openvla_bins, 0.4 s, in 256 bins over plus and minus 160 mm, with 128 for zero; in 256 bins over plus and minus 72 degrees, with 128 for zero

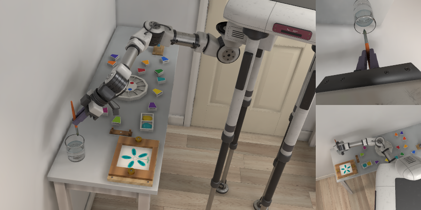R -310 59 1344, -72 63 29, 24 62 -74, 9. Base. Camera 1099, 5 -78 -63

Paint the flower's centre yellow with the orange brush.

126 130 129 128 128 128 1 128 128 128
